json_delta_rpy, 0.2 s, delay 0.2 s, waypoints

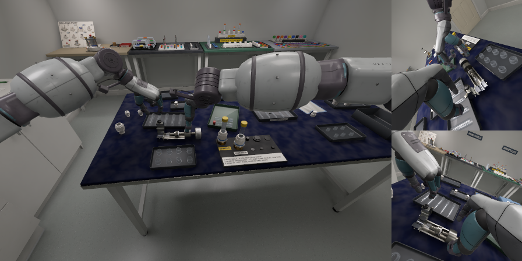R 787 22 96, -1 21 -98, 100 3 0, 41, tips 21 14 154, 21 98 155, 9 54 93. L 850 181 111, 21 1 -98, -2 100 1, 17, tips 21 -32 153, 23 -84 155, 8 -54 92. Base. Head -1 40. Camera 258 -2 497, 76 -2 -65, -2 -100 0

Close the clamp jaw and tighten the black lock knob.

{"right": {"position": {"x": 0.8, "y": 0.2, "z": -1.5}, "rotation": {"roll": -0.5, "pitch": 0.0, "yaw": -0.3}, "grip": 0.29, "thumb": {"thumb_x": 0.2, "thumb_y": 7.3, "thumb_z": -0.3}, "index": {"index_x": 0.0, "index_y": -3.6, "index_z": -0.3}, "middle": {"middle_x": 0.0, "middle_y": 0.0, "middle_z": 0.6}}, "left": {"position": {"x": -0.5, "y": -0.3, "z": 0.0}, "grip": 0.15, "thumb": {"thumb_x": 0.1, "thumb_y": 0.3, "thumb_z": 0.1}, "index": {"index_x": -0.3, "index_y": -0.2, "index_z": 0.0}, "middle": {"middle_x": 0.0, "middle_y": 0.0, "middle_z": 0.1}}, "base": {"forward": -0.2, "left": -0.1, "turn_left": 0.0}, "head": {"pan": -0.1, "tilt": 0.1}}
